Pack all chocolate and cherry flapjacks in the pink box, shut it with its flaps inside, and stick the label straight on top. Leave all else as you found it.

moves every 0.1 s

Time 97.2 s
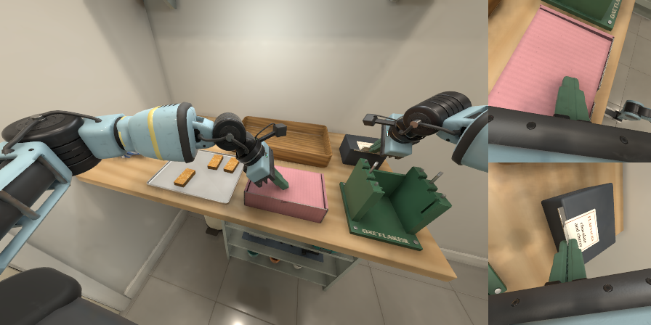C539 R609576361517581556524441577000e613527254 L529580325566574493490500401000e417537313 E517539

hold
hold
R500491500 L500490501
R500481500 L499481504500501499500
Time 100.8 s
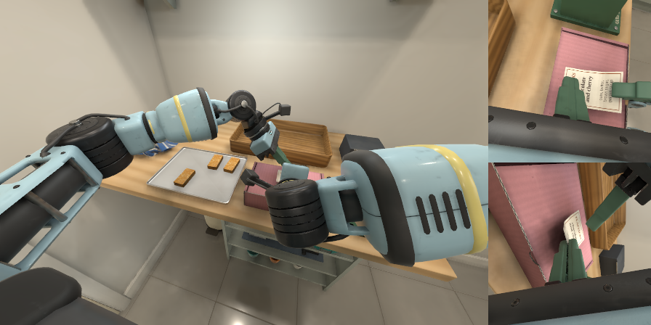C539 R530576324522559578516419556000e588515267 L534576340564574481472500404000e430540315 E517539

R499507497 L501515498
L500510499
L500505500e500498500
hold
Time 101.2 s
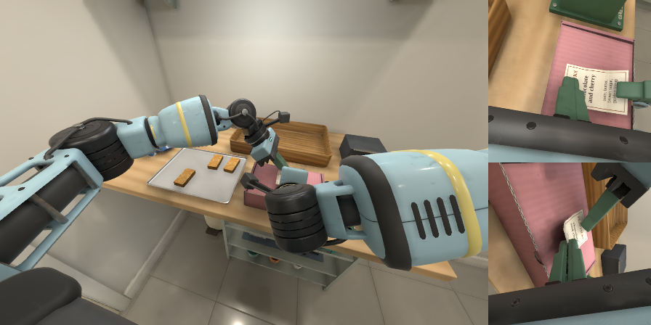C539 R530578324522559578516419556000e588516268 L534579339565574481472500404000e430542315 E517539

hold
hold
L500502500
hold
L500503500
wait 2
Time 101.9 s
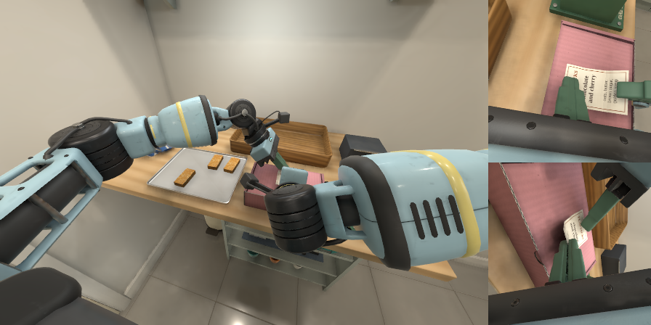C539 R530578324522559578516419556000e588516268 L534579339565574481472500404000e430542315 E517539

L500504500
hold
hold
R500500500500500500512
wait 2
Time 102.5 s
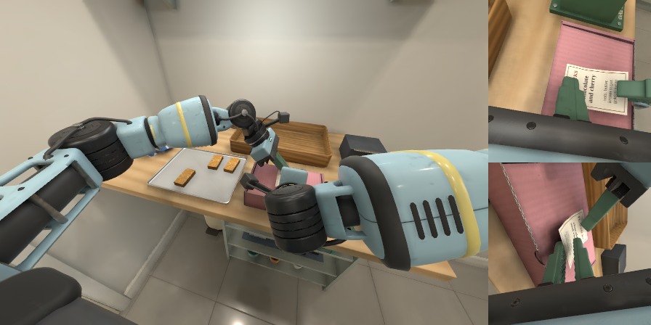C539 R530578324522559578516419556012e588516268 L534579339565574481472500404000e430542315 E517539

hold
R499499496
R497496488
R495495479
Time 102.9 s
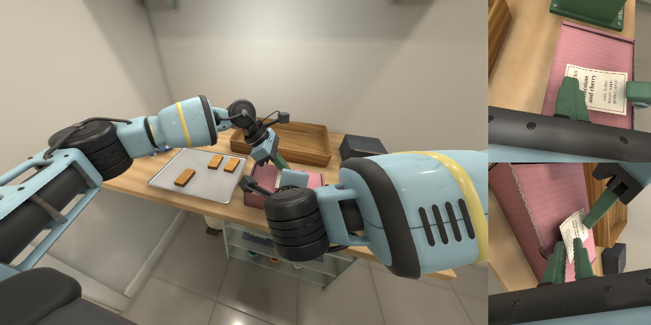C539 R529577320522559578516419556012e588516268 L534579339565574481472500404000e430542315 E517539

R493497473
R492499473
R493500478
R496500486
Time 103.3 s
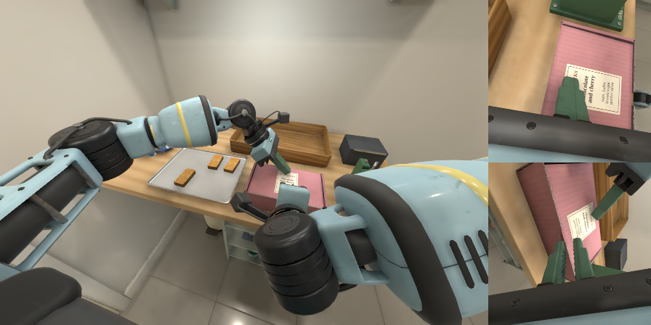C539 R526576310522558578516419556012e586515268 L534579339565574481472500404000e430542315 E517539

R499501494
hold
hold
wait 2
R500508500e497500501
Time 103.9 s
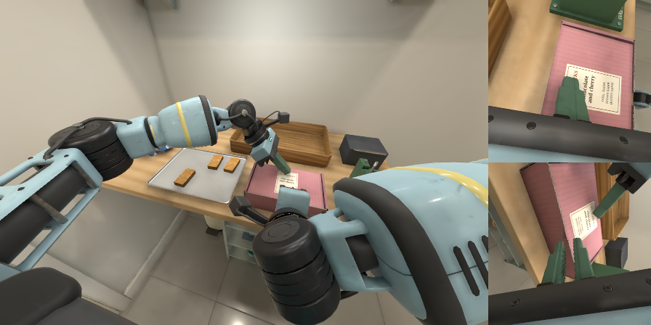C539 R526576309522559578516419556012e585515268 L534579339565574481472500404000e430542315 E517539

R500516500
R500522501
R500524501
R501522502
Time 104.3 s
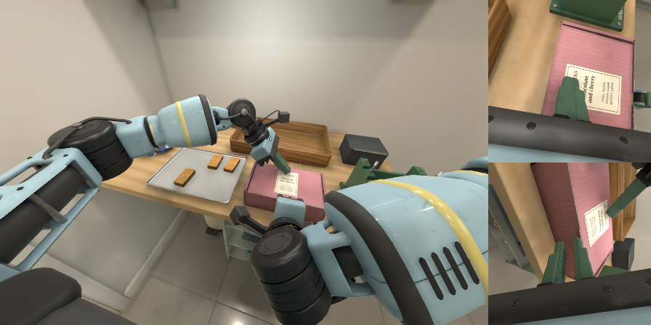C539 R526584309522559578516419556012e583519270 L534579339565574481472500404000e429542315 E517539

R501517503
R502510506
R502506507
R502502506
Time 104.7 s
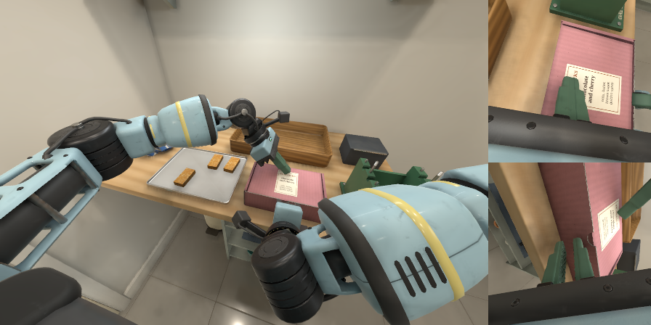C539 R526589311522559578516419556012e583522271 L534579339565574481472500404000e429542315 E517539

hold
hold
hold
L499504498
L497504493
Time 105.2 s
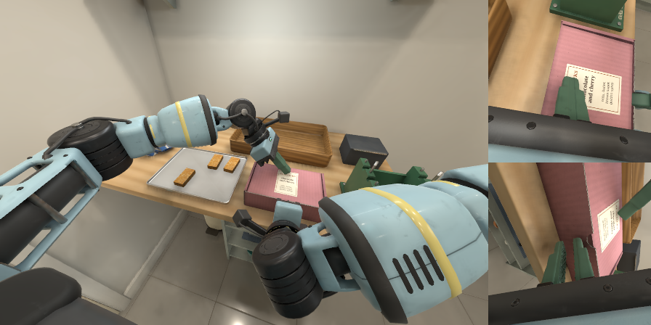C539 R527589311522559578516419556012e583522271 L534579339565574481472500404000e429542315 E517539

L496504487
L496504486
L496504485
L496504485
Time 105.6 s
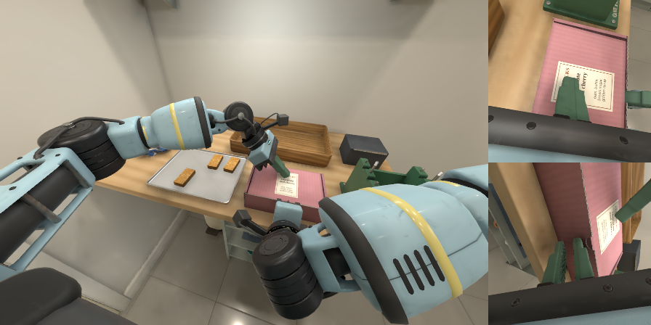C539 R526589311522559578516419556012e583522271 L532579335565574482472501404000e425541314 E517539

L496505484
L496504484
L497504484
L497503484
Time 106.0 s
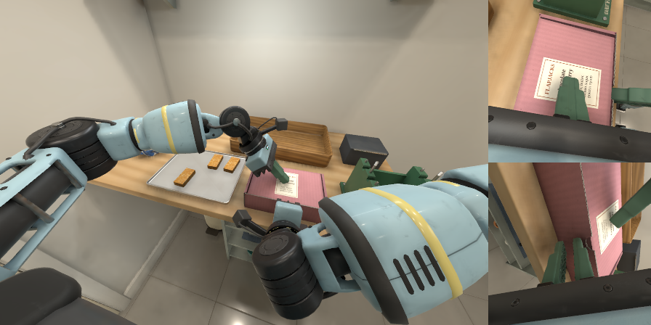C539 R526589311522559578516419556012e583522271 L531579329565574482472501404000e422541314 E517539

L496503484
L496504485
L497504486
L497504486
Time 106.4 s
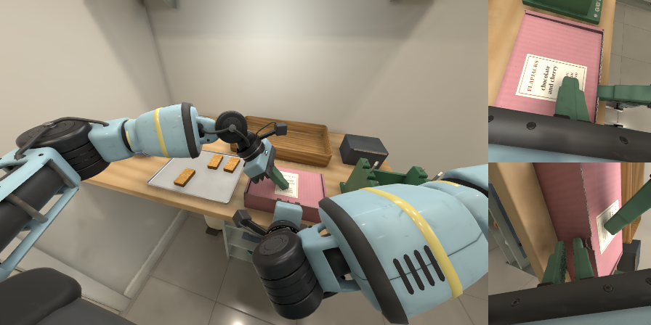C539 R526589311522559578516419556012e583522271 L529579324565574482472501404000e419540313 E517539

L497504489
hold
L500504496
hold
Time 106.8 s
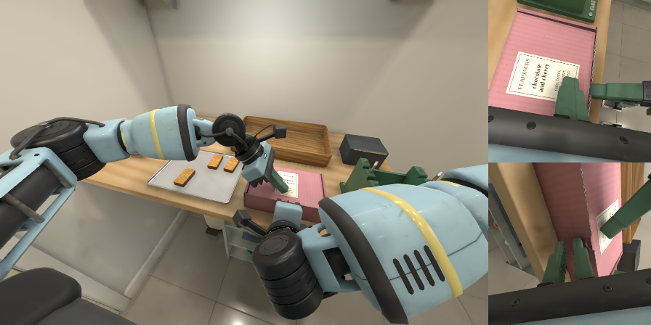C539 R526589311522559578516419556012e583522271 L528579321565574482472501404000e418540313 E517539

hold
R500494496 L500494498
R502485492 L498483499499501501540
R511476491 L487471504
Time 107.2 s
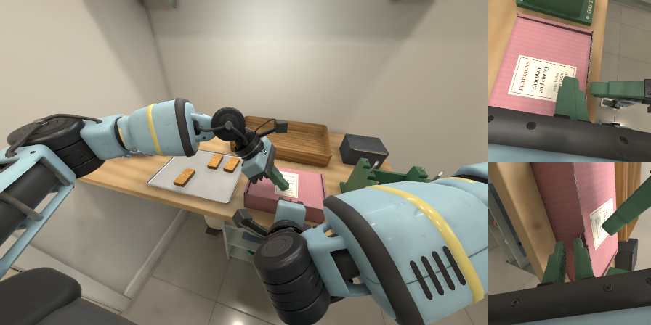C539 R527585309522559578516419556012e584520270 L527575321564574481471500404000e418539313 E517539

R521470492500500500528e523477483 L474469508
R527466493e529475477 L465469511
R528465493e533476473 L461471511
R527468494e531480472 L462475511
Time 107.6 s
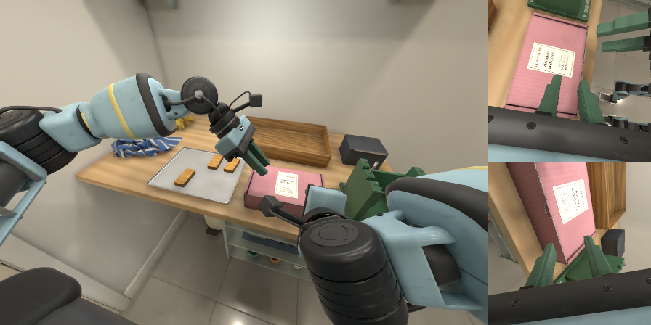C539 R539571306522559578516419556040e596511261 L512562326564574481472500404032e407535310 E517539

R523470495 L466477510
R517478496 L474482508
R512485498 L482488506
R506493500 L491495503
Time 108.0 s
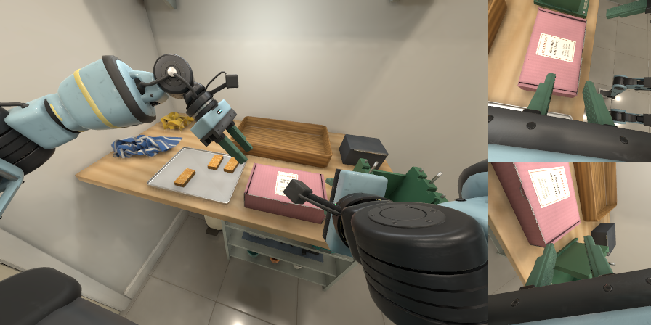C539 R545562304522559578516419556040e605506252 L502556329565574481472500404040e400533307 E517539

L498499501
R500500500
hold
L500500500
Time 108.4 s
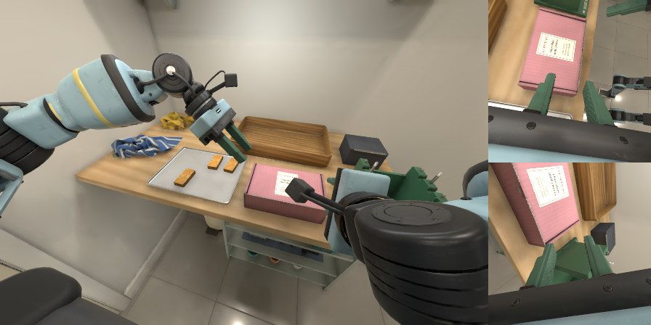C539 R545562304522559578516419556040e606505251 L502556329564574481471500404040e399533306 E517539

hold
hold
hold
hold
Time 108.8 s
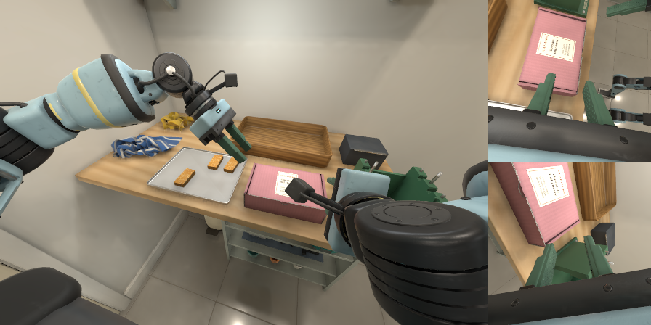C539 R545562304522559578516419556040e606505251 L502555329564574481471500404040e400533306 E517539

hold
hold
hold
hold
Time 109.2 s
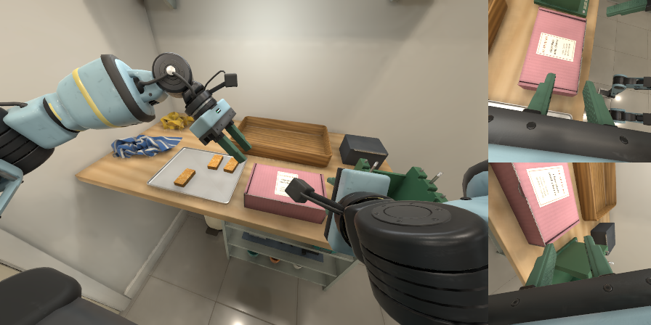C539 R545562304522559578516419556040e606505251 L502555329564574481471500404040e400533306 E517539

done
